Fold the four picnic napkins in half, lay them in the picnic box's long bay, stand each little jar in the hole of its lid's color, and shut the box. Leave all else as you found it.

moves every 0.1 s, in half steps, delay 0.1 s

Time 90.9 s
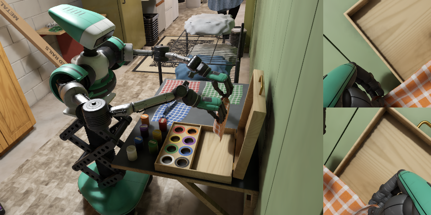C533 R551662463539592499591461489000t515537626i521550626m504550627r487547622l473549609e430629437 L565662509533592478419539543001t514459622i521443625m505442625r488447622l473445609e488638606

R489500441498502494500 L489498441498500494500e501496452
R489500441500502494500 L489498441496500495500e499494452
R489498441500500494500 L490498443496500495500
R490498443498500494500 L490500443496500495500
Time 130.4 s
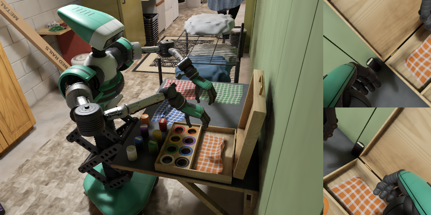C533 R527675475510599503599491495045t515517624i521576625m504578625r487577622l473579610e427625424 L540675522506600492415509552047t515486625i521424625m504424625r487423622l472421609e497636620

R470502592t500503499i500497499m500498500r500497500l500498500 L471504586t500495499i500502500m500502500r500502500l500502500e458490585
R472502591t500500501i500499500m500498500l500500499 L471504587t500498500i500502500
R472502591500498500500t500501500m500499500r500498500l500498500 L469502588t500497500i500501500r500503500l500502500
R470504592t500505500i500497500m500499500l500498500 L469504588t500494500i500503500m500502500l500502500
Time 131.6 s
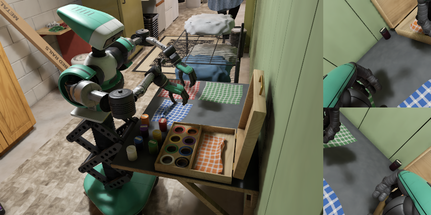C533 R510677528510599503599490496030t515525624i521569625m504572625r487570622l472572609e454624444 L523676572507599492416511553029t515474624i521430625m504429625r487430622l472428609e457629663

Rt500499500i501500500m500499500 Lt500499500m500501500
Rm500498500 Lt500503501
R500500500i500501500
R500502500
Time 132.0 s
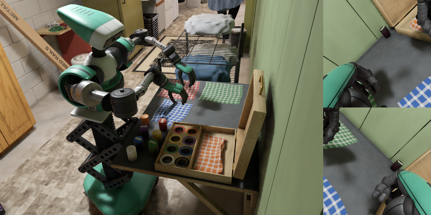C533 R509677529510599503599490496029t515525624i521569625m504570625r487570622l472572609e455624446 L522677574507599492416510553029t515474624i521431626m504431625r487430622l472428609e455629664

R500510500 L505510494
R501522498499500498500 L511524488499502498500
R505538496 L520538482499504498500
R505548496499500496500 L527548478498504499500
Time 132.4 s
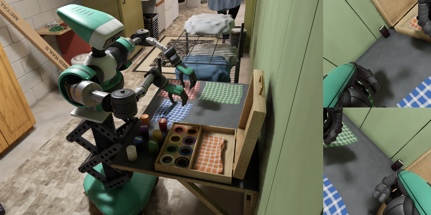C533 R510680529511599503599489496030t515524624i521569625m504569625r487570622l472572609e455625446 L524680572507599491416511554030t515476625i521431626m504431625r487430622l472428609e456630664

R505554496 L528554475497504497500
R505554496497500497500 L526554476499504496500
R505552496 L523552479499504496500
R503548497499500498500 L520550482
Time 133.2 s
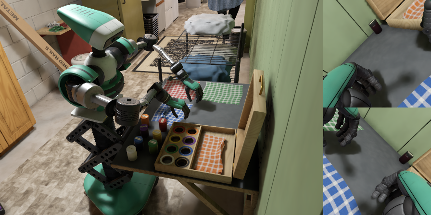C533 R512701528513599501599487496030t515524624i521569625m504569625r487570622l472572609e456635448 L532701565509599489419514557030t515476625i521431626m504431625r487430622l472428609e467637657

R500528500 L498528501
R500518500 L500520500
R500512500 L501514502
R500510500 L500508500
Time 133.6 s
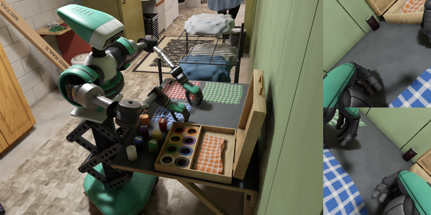C533 R512706528513599501599487496030t515524624i521569625m504569625r487570622l472572609e456638449 L532706565509599489419514557030t515476625i521431626m504431625r487430622l472428609e468639656

R500508500 L498506501
R498506501 L498508501
hold
R500506500 Lt500501500
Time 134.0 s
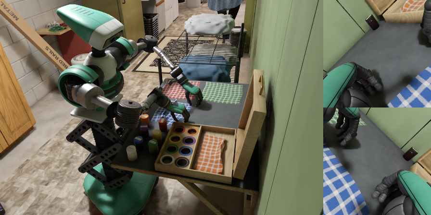C533 R511707528514599502599486496029t515525624i521569625m504569625r487570622l472572609e456639449 L532707565510599489419514557029t515475624i521431626m504431625r487430622l472428609e468640656

Rt500499501
hold
L502506499
R506506498t501498501 L504506501t500502500
R512506497 L509506502e506492498
R518506497 L513506500e507496496
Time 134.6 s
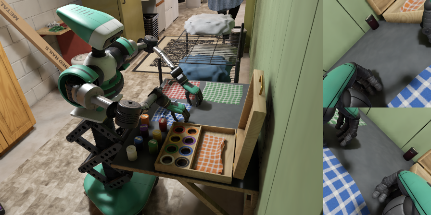C533 R512707528513599502599487496030t515524625i521569625m504569625r487570622l472572609e457639449 L532707565509599489419514557030t515476624i521431626m504431625r487430622l472428609e468640656

R524508497 L515506502
R530508495t501503500 L518506503
R532510495t501508499 L520508505
R534510494t501513498 L522508504t496496500
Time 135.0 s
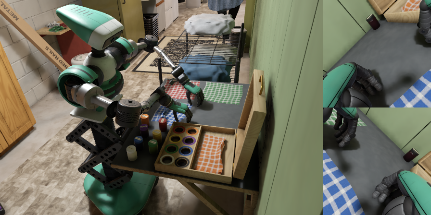C533 R516707528512599502599488497041t515513626i521569625m504569625r487570622l472572609e457638450 L534707565509599489419514557034t518479624i521431626m504431625r487430622l472428609e470639656

R533510492t501516498 L522508504
R533510492t500517498 L522508504t494493500
R532510495t500516498 L522508504t494492499
R532508495t500516497 L522508504t493492499
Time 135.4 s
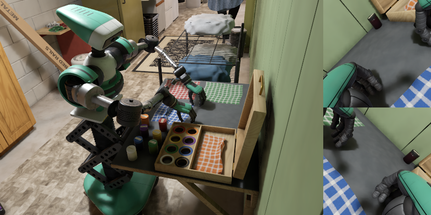C533 R521707527512599502599488497034t516520625i521569625m504569625r487570622l472572609e458638451 L537707565509599489419513557034t518479625i521431626m504431625r487430622l472428609e471639655

R532508495 L522508504t494493499
R530506495t500508498 L522508504t494494499
R528504496t500503499 L521508502t495494499
R528502496t499500500 L525508501
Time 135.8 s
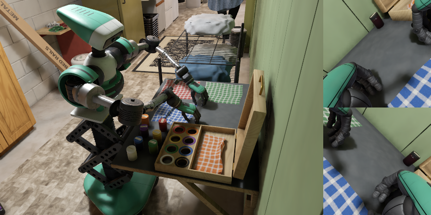C533 R527708526513599501599487496021t516533622i521569625m504569625r487570622l472572609e459638452 L541707565509599489419513557030t515476625i521431626m504431625r487430622l472428609e472640654

R528502496t499498501 L527508499
R527502494t499497501 L527506499
R527504494t499497501 L527506499
R529506492t500498501 L529506498t498496499
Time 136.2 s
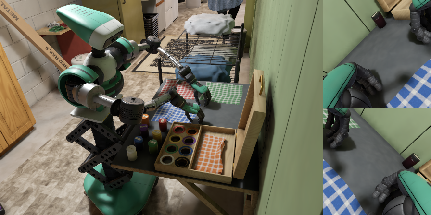C533 R532707525513599502599487497026t515527624i521569625m504569625r487570622l472572609e460638454 L545707565509599489419513557028t513474625i521431626m504431625r487430622l472428609e474640652

R529506492 L529506498t499497499
R529508492t499503500 L529506498t499498499
R531510491t498507499 L528506496t499499499
R531510491t498509499 L526506497t499499499
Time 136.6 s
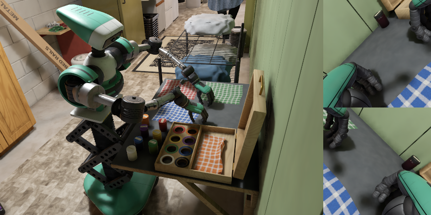C533 R536707525513599502599487497036t516518625i521569625m504569625r487570622l472572609e461638455 L550707564509599489419513557028t514474624i521431626m504431625r487430622l472428609e476641650

R531510491t498511498 L527506499t499499500
R531510491t498512498 L528506496t499499500
R529510492t498511498 L528506496
R524510495t499509498 L524506497t499497500
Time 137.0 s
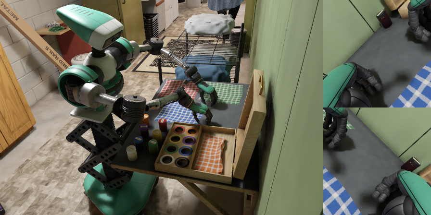C533 R542707523513599502599488497030t515524624i521569625m504569625r487570622l472572609e462638457 L554707563509599489419513557032t515477624i521431626m504431625r487430622l472428609e479642647

R518506497t500503499 L518508499
Rt500502500 Lt498494499
hold
Rt500499501 Lt498492499
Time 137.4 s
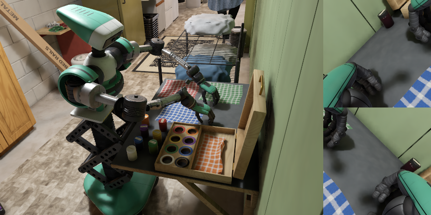C533 R544707523513599502599487496025t514529624i521569625m504569625r487570622l472572609e462638458 L557707563509599489419513557033t516478625i521431626m504431625r487430622l472428609e480642646

Lt498492499
Rt500498500
Rt501497500 L504506501t498492499
R502500499t501496501 L504500501
R501490502 L502492501t498494499
R497478503t500496501 L498480501
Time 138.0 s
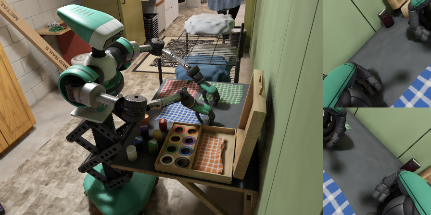C533 R545707523513599501599487496027t515527624i521569625m504569625r487570622l472572609e462638458 L557707563509599490419513557025t514471624i521431626m504431625r487430622l472428609e480642646

R490468503499500498500 L490470503t501503500
R478466504t500499500 L479466506t501505501e488480516
R465464508t500501500 L467464509
R453462510t500501500 L454464513t501503501
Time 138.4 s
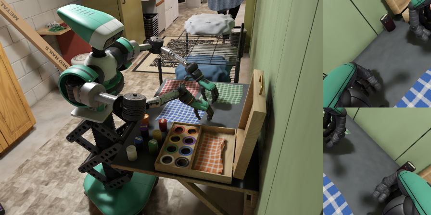C533 R542701524514599501599486496030t515524625i521569625m504569625r487570622l472572609e462635457 L554701564509599489419514557028t514473624i521431626m504431625r487430622l472428609e478640648

R443464510 L442464517t501502500
R439462513 L439462518
R437460514 L437460518
R437462514 L436460516
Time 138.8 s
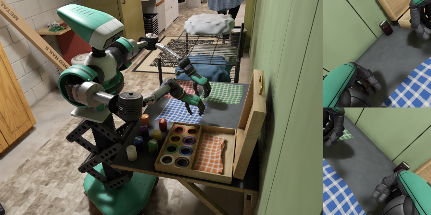C533 R530693526514599501599486496029t515524625i521569625m504569625r487570622l472572609e459631452 L542693568510599489419514557030t515476624i521431626m504431625r487430622l472428609e471636655

R441464513 L440462515
R453470510 L451470512
R466478506 L467480509
R482490503 L485490504
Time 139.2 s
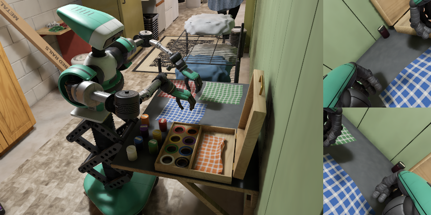C533 R519686528515599501599485496029t515524625i521569625m504569625r487570622l472572609e457627449 L531686571510599490419514557030t515476624i521431626m504431625r487430622l472428609e461632661

R494498502
L500500500
hold
R498502501t500499500i500501500m500501500r500501500l500501500 L498502501t500501500i500499500m500499500l500499500
R494508500501502502500 L496508501501500502500
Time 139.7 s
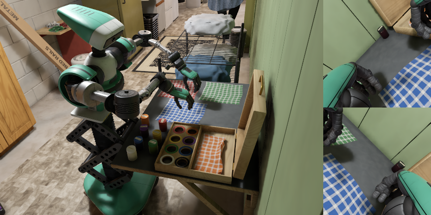C533 R517685528514599501599486496029t515524625i521569625m504569625r487570622l472572609e457627448 L530685571509599490419514557030t515476624i521431626m504431625r487430622l472428609e460631662

R490518501501504504500t500497500i500503500m500503500r500503500l500503500 L495518504501500504500t500503500i500497500m500497500r500497500l500497500
R482532501502506506500 L493532504504502505500
R475542501502508508500t500497500i500503500m500502500l500502500 L491542505504502505500t500503500i500497500m500497500r500497500l500497500
R471546502502508508500t500497500i500503500m500503500r500503500l500503500 L489546505504502505500t500503500i500497500m500497500r500497500l500497500
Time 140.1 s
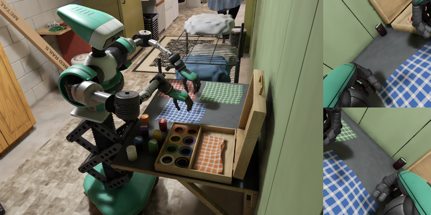C533 R515689528512599502599489494034t515522625i521571625m504572625r487573622l472574609e457628449 L529689572507599491419511558035t515478624i521428626m504428625r487428622l472426609e460632662

R471548502502508508500 L487546506504502505500
R473548501500508508500t500496500i500503500m500504500r500504500l500504500 L487548506506502507500t500503500i500497500m500497500r500497500l500497500
R476544503502506508500t500498500m500502500r500502500l500502500 L491544505506502507500
R482536501502504506500t500497500i500503500m500502500r500502500l500502500 L492536502t500503500i500498500m500498500r500498500l500498500
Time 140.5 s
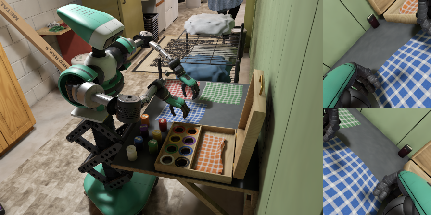C533 R509699529506600502599494488041t515519625i521575625m504575625r487576622l472577609e458634450 L526699573503600494420506559041t515481624i521425626m504425625r487424622l472423609e461633661

R487528500501504504500 L494526502501500502500t500502500
R494518500i500501500l500501500 L496518501l500499500
R498514501 L498514501
R500512500 L500512500
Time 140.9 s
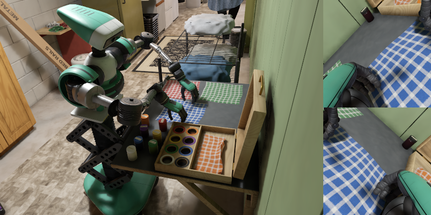C533 R506705529503600503599497485045t515516625i521577625m504577625r487578622l472579609e458637451 L525705573500600495420503560046t515484624i521423626m504423625r487423622l472421609e462635661

R500512500 L500512500
R500510500 L500510500
R500506500 L500506500
Rt501500500
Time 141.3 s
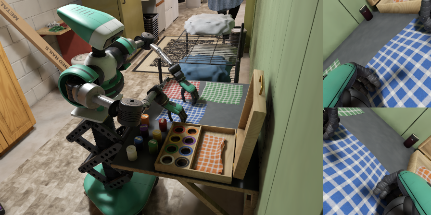C533 R506708529503600503599497485046t514516625i521577625m504577625r487578622l472579609e458638451 L525707573500600495420503560046t515484624i521423626m504423625r487423622l472420609e463635660

hold
Lt501500500
Rt501500500
Rt501501500r500498500l500498500 Lt501498500i500502500r500502500l500502500
Ri500499500r500499500l500499500 Li500501500m500501500r500500499l500501500
R502504499t501502500i500498500m500498500r500498500l500498500 Lt501497500i500502500m500502500r500502500l500502500
R504506499t501506500r500495500l500496500 L502504499t501494500i500503500r500506500l500506500
R504506499499500498500t501511499i500495500m500497500 L504504499t501489499i500506499m500503500
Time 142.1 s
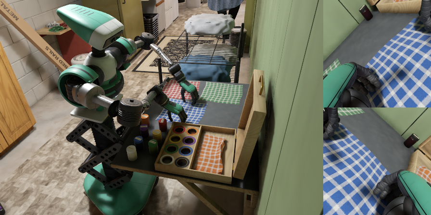C533 R506708529503600503599498485045t514516624i521577625m504577625r487576622l472578609e458638451 L525707573500600495420503560045t515484624i521424626m504424625r487424621l472422609e463636660

R506506498t502517497i500493499m500497499l500496500 L506504498t501484497i500508498m500504499r500505500l500505500
Rt502517497i500493499m500496499r500498500 Lt501484497i500507498m500504499r500503500l500503500
R510506497t502516497i500495499m500496499r500497500l500497500 L505504496t501489498i500506499m500504499r500503500l500504500
Rt501511498i500496500m500496500r500496500l500496500 L503502497499500498500m500504500r500503500
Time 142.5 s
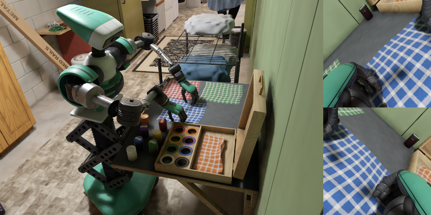C533 R507708529503600503599498485031t515525623i521569624m504573624r487571622l472573609e458638451 L526708573500600495420503560025t515470622i521433624m504428624r487430622l472428609e463636660

R506502498i500497500m500497500 L504500499t500496500i500504500m500504500r500504500l500504500
R504502499499500498500t500506499i500497499m500497500r500497500l500496500 L502500499t500497500i500503500m500503500r500504500l500503500
Rt500504499i500497499m500497500r500496500l500496500 L504500499m500503500r500504500l500503500
R501502498499500498500i500497500 Lt499509503i500495502m500501501r500497500l500497500
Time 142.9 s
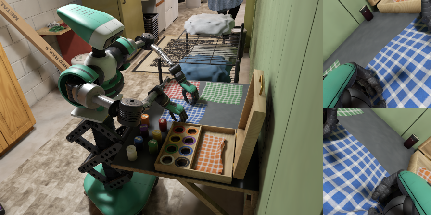C533 R508708529504600503599497485016t516535621i521565624m504568624r487567622l472569609e458638451 L526708573501600495420504560014t516464622i521438624m504432624r487435622l472433609e464636660

R503502497t500503499m500498500 L504500499r500496500l500497500
Rt500503500i500498500m500498500r500498500l501498500 Lt499507502i500497501m500501501r500498500l500499500
R504500499t500503500i500498500m500498501 L502502499500500500500t500501500i500502499m500500501r500505500l500505500
R504500499i500498500m500498501r500498500l500498500 L502504499t500495499i500505499m500501500r500506500l500506500
